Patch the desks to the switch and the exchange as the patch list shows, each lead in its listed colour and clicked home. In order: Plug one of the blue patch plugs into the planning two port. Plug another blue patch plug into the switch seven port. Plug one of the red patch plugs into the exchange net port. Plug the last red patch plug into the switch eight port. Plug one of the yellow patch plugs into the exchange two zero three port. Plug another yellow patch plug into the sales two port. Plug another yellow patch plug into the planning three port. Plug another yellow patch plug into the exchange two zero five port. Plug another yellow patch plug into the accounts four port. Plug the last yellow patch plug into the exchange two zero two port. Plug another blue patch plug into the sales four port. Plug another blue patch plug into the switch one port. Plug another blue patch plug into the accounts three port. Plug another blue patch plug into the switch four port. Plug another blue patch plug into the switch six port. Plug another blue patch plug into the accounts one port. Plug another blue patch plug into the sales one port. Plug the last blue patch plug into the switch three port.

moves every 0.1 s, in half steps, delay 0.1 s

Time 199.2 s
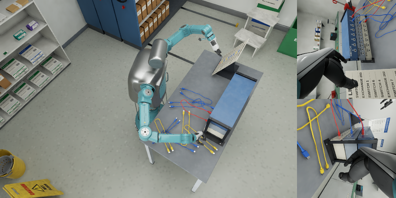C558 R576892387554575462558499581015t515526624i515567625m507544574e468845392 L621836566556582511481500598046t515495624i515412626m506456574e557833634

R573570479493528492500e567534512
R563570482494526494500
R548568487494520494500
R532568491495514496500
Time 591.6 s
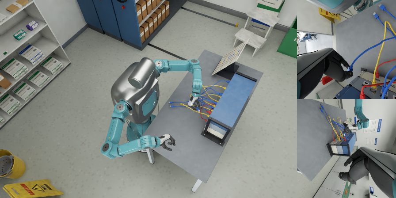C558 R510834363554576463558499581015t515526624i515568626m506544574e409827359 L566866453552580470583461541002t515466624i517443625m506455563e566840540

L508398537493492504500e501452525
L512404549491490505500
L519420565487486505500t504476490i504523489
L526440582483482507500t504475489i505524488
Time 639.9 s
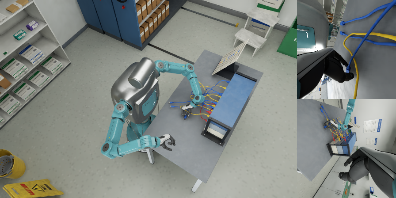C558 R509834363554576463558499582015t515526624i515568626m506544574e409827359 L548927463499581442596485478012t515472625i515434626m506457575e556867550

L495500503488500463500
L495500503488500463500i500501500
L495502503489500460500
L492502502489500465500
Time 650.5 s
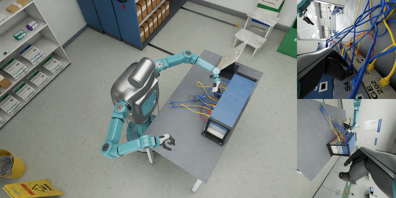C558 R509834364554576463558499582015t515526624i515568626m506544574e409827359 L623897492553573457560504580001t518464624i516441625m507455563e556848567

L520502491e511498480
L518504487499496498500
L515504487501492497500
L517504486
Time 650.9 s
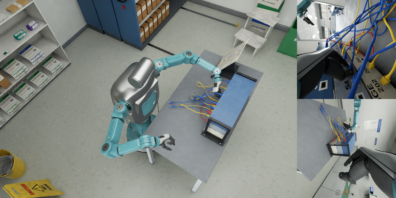C558 R509833364554576463558499582015t515526624i515568626m506544574e409827359 L623897492553573457560504580001t519464624i517441625m507455563e557847567

L518504487499500498500
hold
L518504487
hold
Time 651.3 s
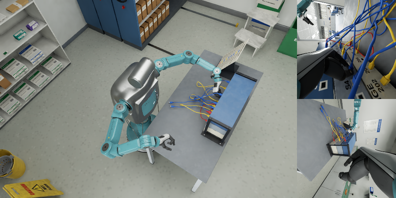C558 R509833364554576463558499582015t515526624i515568626m506544574e409827359 L623897492552573456561504579001t519464624i517441625m507455563e557847566

hold
L509502492t500471487i505530485
L502502499t498481493i502519492m500500502
L502502499t497499499i500502498m499502507
L502500496500498500500t497509500i500492500
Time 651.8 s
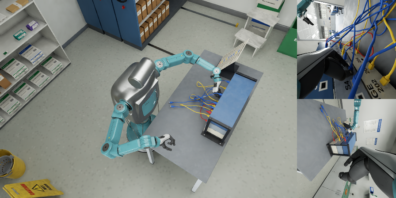C558 R509834363554576463558499581015t515526624i515568626m506544574e409827359 L623897492553573456560504580002t518465624i516441625m507455565e556847568

L502500496t497510500i499491500m499501510
L499498498t497510500i499491500m500500507
L484488512t499504500i499496500m500500506
L467478526t500502500m500500504
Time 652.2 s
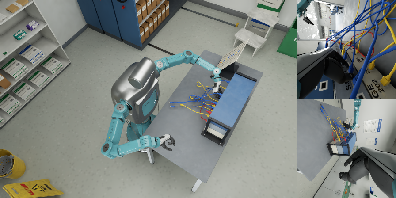C558 R510834363553576463558499581015t515526624i515568626m506544574e409827359 L622896493553573457560504580015t515474624i515432625m506457575e555846569

L453468539i500501501
L444460544t500499500i500501500
L439454547
L436450546m500500499
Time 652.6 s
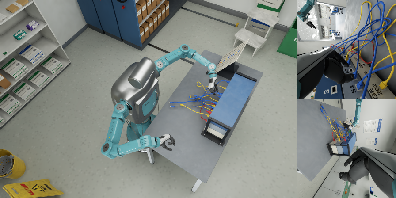C558 R510834363554576463558499582015t515526624i515568626m506544574e409827359 L611888502554573457559504580015t515474624i515432625m506457577e547839583

L440442544m500500498
L444434539
L453430531m500500498
L463430524
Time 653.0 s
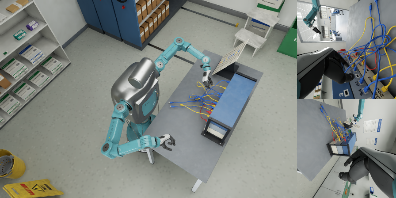C558 R509834363554576463558499582015t515526624i515568626m506544574e409827359 L599874510554573457559504581014t515474624i515432625m506457575e536829593

L469434518
L472442516
L476450514
L481458511
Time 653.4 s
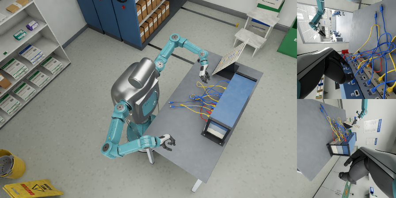C558 R509834363554576463558499581015t515526624i515568626m506544574e409827359 L593862514553573457559504580014t515474624i515432625m506457575e529824597

L490476506
L498492504
hold
hold
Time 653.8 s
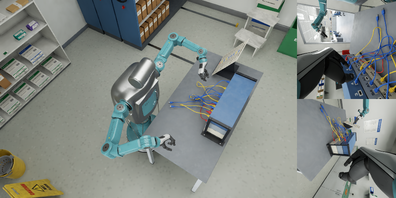C558 R510834363554576463558499581015t515526624i515568626m506544574e409827359 L591858515553573457559504580014t515474624i515432625m506457575e528823598

B500501499
B499507495
B497518487
B495532477
B494544468
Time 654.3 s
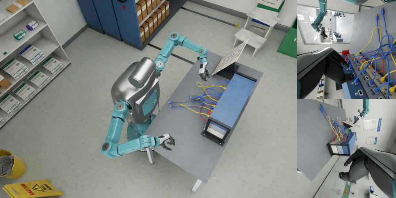C558 R508834366553576462560499580015t515526624i515568626m506544574e407827367 L594858515552573456562504579014t515474624i515432625m506457575e535823601

B493553462
B492558458
L500500500 B492560456
B493559457
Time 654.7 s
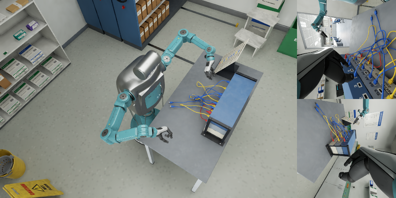C558 R504834380548576455569499572015t515526624i515568626m506544574e404827395 L608858518546573450571504571014t515474624i515432625m506457575e561823611

B493556459
B494550464
B495540471
B496528479
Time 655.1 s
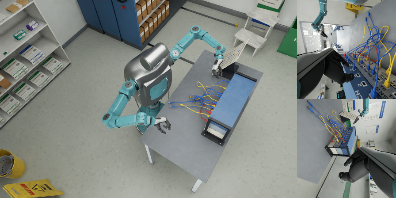C558 R502834395542576450577499563015t515526624i515568626m506544574e404827420 L621858519540573444579504562014t515474624i515432625m506457575e584823616

B497515488
hold
hold
hold
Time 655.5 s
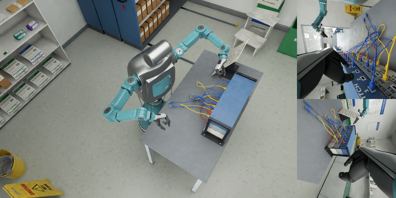C558 R502834399540576449579499561015t515526624i515568626m506544574e404827424 L624858519538573443581504559014t515474624i515432625m506457575e588823617

hold
hold
hold
hold
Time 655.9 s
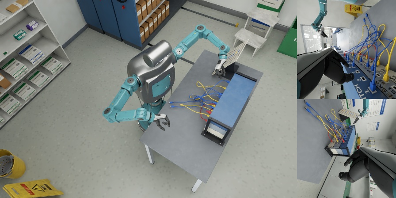C558 R502834398540576449579499561015t515526624i515568626m506544574e404827424 L624858519538573443581504559014t515474624i515432625m506457575e588823617

L473500502500504500500
L447500505500510500500
L435498507500520500500
L431498508500530500500
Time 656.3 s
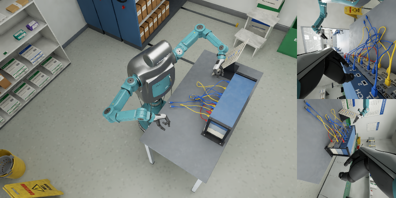C558 R502834398540576449579499561015t515526624i515568626m506544574e404827424 L617858519535573441583504555014t515474624i515432625m506457575e585822619

L428498507500536500500
L422498508500538500500
L415498509500540500500
L413498509500540500500
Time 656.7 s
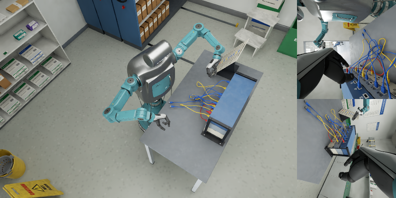C558 R502834398540576449579499561015t515526624i515568626m506544574e404827424 L600858521520573434595503532014t515474624i515432625m506457575e584822621

L412500507500540500500
L413500506500540500500
L415502505500540500500
L420506502498538501500
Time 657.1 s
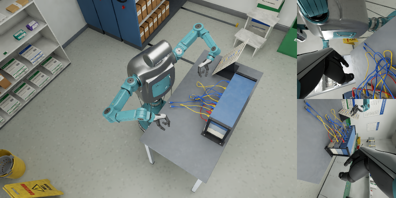C558 R502834398540576449579499561015t515526624i515568626m506544574e404827424 L581858522500572431600503503014t515474624i515432625m506457575e585823620

L426512499498538501500
L429516497500540500500
L434518494500540500500
L437520490500540500500
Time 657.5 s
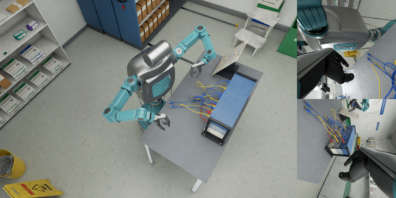C558 R502834398540576449579499561015t515526624i515568626m506544574e404827424 L564860522481572433597502475014t515474624i515432625m506457575e591826614

L441524490500540500500
L445528488498538501500
L445532485498538501500
L449536483499538498500
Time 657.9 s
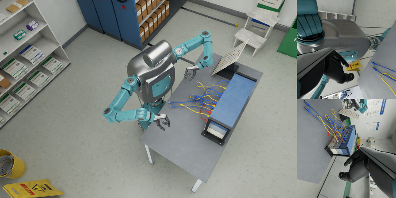C558 R502834398540576449579499561015t515526624i515568626m506544574e404827424 L551866520462571441585502448014t515474624i515432625m506457575e601835600

L451540480499540498500
L455542478500540500500
L456546475500538500500
L457550474498538501500
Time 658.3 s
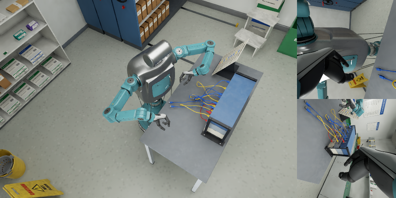C558 R502834398540576449579499561015t515526624i515568626m506544574e404827424 L540874516447571454567502426014t515474624i515432625m506457575e607846580

L461556472498538501500e499550402
L463560468499538498500e493542400
L464560470499538498500
L464560470499538498500
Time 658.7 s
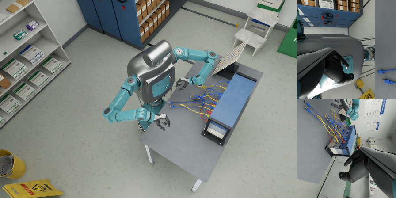C558 R502834398540576449579499561015t515526624i515568626m506544574e404827424 L531886511436571470543501410014t515474624i515432625m506457575e605857559

L465560472497538499500
L468560472498538501500
L472560475500536500500
L474560478499534498500
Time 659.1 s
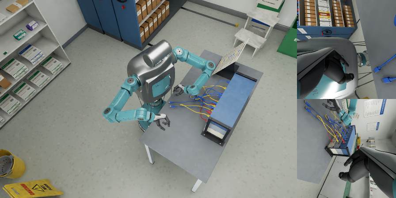C558 R502834398540576449579499561015t515526624i515568626m506544574e404827424 L524899505429570489516501401014t515474624i515432625m506457575e597866541

L477560481497530499500
L481558483497526499500e464518454
L487556489499514498500
L492550493
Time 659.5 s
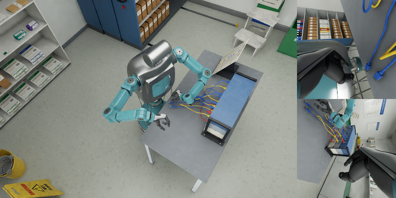C558 R502834398540576449579499561015t515526624i515568626m506544574e404827424 L519912502429570504494500400014t515474624i515432625m506457575e589870531

L496532498500500500500
L499512498
hold
hold
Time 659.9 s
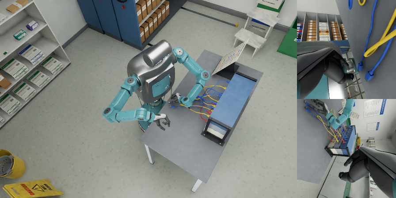C558 R502834398540576449579499561015t515526624i515568626m506544574e404827424 L519918502429570505494500400014t515474624i515432625m506457575e588872531

hold
hold
L500498500
L499498498
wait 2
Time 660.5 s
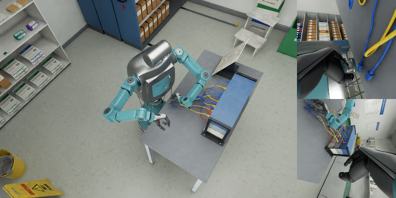C558 R502834398540576449579499561015t515526624i515568626m506544574e404827424 L518917501429570504494500400014t515474624i515432625m506457575e588872531

hold
L502518503500492500500
L504536507498486501500
L504540507
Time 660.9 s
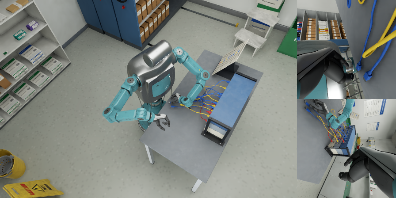C558 R502834398540576449579499561015t515526624i515568626m506544574e404827424 L519921502429570500499500400014t515474624i515432625m506457575e588874534

L502536503
L501530502
L501524502
hold
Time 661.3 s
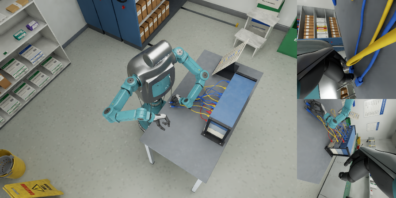C558 R502834398540576449579499561015t515526624i515568626m506544574e404827424 L519928502428570500500499400014t515474624i515432625m506457575e587876535

L500504500
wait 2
Lt500499500i500502500
Lt500496500i500504500
hold
Li500504500
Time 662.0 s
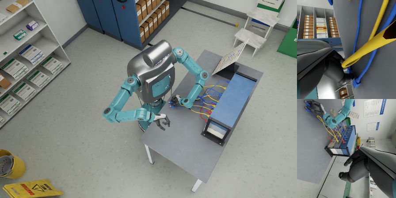C558 R502834398540576449579499561015t515526624i515568626m506544574e404827424 L519928502428570499500499400011t515472624i515435625m506457574e587877535

Lt500497500i500504500
Li500504500
Lt500497500i500504500
Lt500497500i501504500
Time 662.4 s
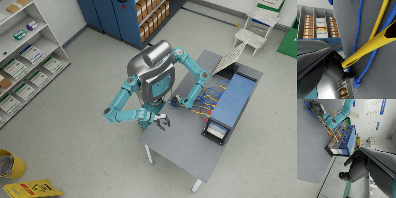C558 R502834398540576449579499561015t515526624i515568626m506544574e404827424 L519928502428570499500499400006t515469624i515439625m506457574e587877535

Lt500497500i501505500
Li501504499
Lt501489496i502513495m500500497
Lt502479492i504522490
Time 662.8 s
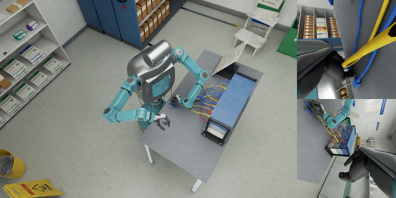C558 R502834398540576449579499561015t515526624i515568626m506544574e404827424 L519928502428570500500499400004t515468624i516441626m506457574e587877535

Lt502476490i504523489m500500497
Lt502481493i503518492m500500497
L502504499t503478492i502522490m500500497
Lt505476490i503524488m500500497
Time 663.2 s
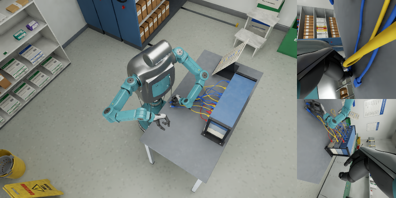C558 R501834398540576449579499561015t515526624i515568626m506544574e404827424 L519928502428570500500499400001t514466623i518442625m506457570e587876535

Lt505474489i503526488m500500497
Lt504480493i504519493m500500497
Lt503488496i502511496m500500497
Li501512495m500500497
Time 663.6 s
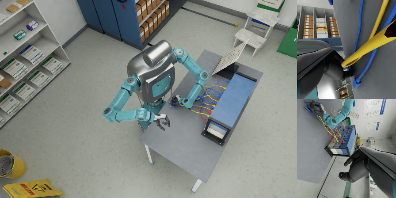C558 R501834398540576449579499561015t515526624i515568626m506544574e404827424 L519927502428569500500499400002t515466624i519442625m506456567e587876535

L503502501t503485495i500515494m500500497
L500482500t503486496i501514495m500499498
L500460500t502489497i501511496m500499498e514482496
L500444500e518474495
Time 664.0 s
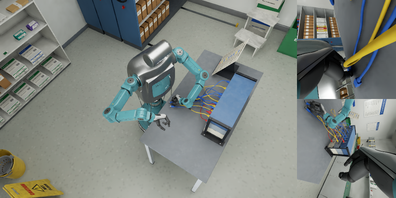C558 R502834398540576449579499561015t515526624i515568626m506544574e404827424 L519925502428570499500499400003t516466624i516442625m506456563e588875535

L500434500m500499499
L496420498502506499500t502488496
L494410497502512499500
L496402498503510501500t502485495i503514495e509458472
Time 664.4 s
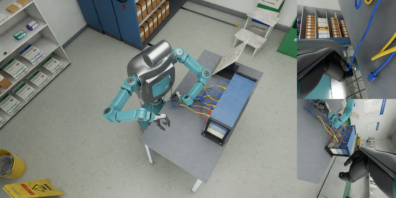C558 R502834398540576449579499561015t515526624i515568626m506544574e404827424 L519910502429570502497500400003t516467624i516442625m506455562e591869531

L503396501t502483494i503517494e516452479
L506392503t502480493i503519492e518452487
L511392507500498500500t502477491i503522490e519452494
L518392511500488500500t503475490i505524489e528450512
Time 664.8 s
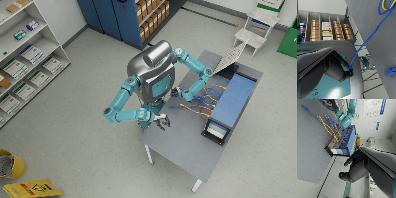C558 R502834398540576449579499561015t515526624i515568626m506544574e404827424 L519888503429571504495500400003t517466624i516442625m506455562e595858528

L522396515501478502500t503474489i505525488e536450530
L528408521501470502500e541454551
L532420523501464502500e541458567
L535434524501462502500e538464578
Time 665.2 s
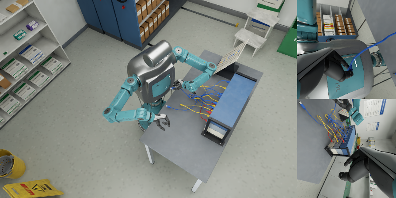C558 R502834398540576449579499561015t515526624i515568626m506544574e404827424 L525867506430571491512500401002t517466624i516442625m506455562e603848538

L535448524501462502500e532470583
L535460524501462502500
L537466525501462502500t501481493i503519492
L538472526501462502500t500488496i502512496
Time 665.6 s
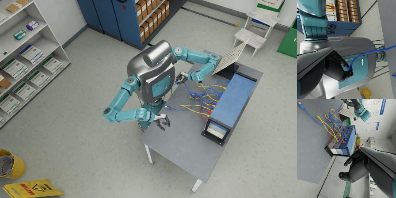C558 R502834398540576449579499561015t515526624i515568626m506544574e404827424 L532856510435570472540500408002t517466624i516442625m506455562e608842557

L538478526500464500500t500489496i502511496
L538484526500464500500
L538490526500462500500t501489497
L538492526501462502500
